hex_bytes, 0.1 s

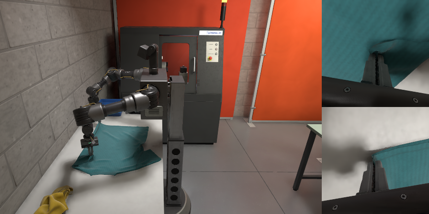R -548 881 1756, 16 99 0, 99 -16 0, 2. L -478 893 1261, 0 100 0, -92 0 -38, 3. Base. Camera 934, 0 39 92, 100 -1 0

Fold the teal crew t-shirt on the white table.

7FE8267ED83F8017FFFFF8147CE79C7DF7F0800F37800800800
